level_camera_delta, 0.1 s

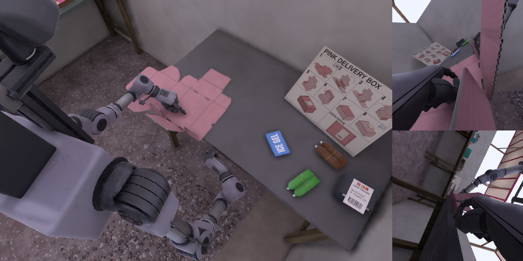R 27 1015 433, 15 13 98, -96 -22 17, 0, tips 33 78 94, 26 110 121, 5 40 64, -11 37 59, -27 36 54. L -177 1012 657, 29 95 -12, -91 31 28, 0, tips 33 -75 97, 26 -110 121, 5 -40 64, -11 -37 59, -27 -36 54. Base. Camera 1810, -6 88 47, 100 6 0

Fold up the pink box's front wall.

R495528513505504514500t500500500i500500500m500501500r500500500l500500500 L501513499499501500500t500498498i500499500m500500500r500500500l500500500 B500500500
